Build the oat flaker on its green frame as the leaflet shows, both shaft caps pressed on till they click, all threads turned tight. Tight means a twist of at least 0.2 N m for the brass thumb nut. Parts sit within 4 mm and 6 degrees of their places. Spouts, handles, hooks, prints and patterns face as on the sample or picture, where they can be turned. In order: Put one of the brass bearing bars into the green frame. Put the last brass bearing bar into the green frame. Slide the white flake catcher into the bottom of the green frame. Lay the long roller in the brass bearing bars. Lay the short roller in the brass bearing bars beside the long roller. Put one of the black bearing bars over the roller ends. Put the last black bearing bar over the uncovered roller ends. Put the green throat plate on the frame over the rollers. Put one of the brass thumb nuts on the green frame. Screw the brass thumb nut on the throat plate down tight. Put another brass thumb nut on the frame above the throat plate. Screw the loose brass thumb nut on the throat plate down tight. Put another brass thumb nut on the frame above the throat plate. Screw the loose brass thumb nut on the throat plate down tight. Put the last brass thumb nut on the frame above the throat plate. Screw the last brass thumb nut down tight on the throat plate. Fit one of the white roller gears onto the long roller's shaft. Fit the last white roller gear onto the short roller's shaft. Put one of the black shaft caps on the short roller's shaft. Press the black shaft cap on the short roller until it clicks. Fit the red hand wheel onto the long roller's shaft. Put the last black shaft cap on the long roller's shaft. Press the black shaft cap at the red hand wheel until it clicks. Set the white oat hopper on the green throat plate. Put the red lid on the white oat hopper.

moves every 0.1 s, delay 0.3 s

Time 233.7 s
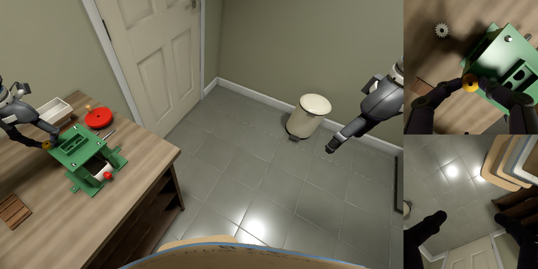C553 R572574305500600500411500455069t500457646i500542647e616493276 L392599322500600500600500492019t500518645i500482646e376508274

hold
hold
L500498499500498500500t500493498i500510497
L500498499500494500500t500499500i500500501
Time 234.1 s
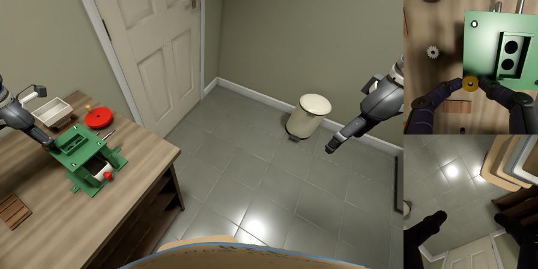C553 R572574305500600500411500455069t500457646i500542647e616493276 L392599322500600500588500452019t500518645i500482646e376507274

L500498499500483500500t500502500i500498500
L500499499500470500500t500503500i500496500
L500499498500457500500
L500499498500449500500i500498500
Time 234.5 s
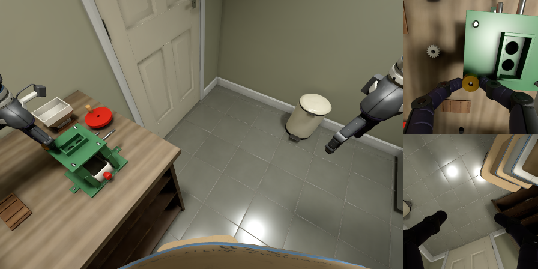C553 R572574305500600500411500455069t500457646i500542647e616493276 L392599322500600500590500456020t500519646i500482646e376507274

L500499498500444500500t500502500i500499500
L500499498500444500500i500499500
L500499498500443500500
L500499498500442500500t500501500e501503502
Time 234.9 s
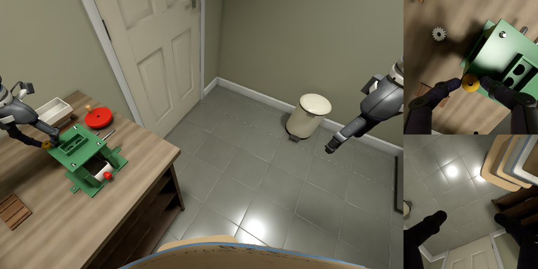C553 R572574305500600500411500455069t500457646i500542647e616493276 L392599322500600500599500511027t500522646i500478646e375510274

L500499499500444500500e503497502
L501498499500444500500
L501498499500442500500e502501503
L500499498500442500500e502500502
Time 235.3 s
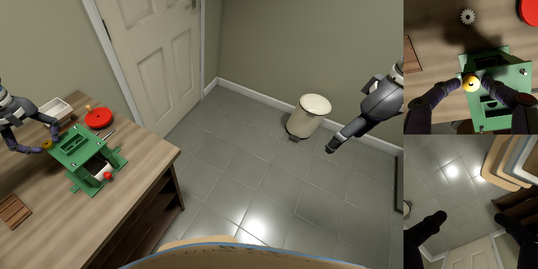C553 R572574305500600500411500455069t500457646i500542647e616493276 L392599322500600500552500586029t500523646i500477646e374512274

L500499499500443500500
L500499498500443500500e503499503
L500499498500443500500
L501498499500444500500e502501503
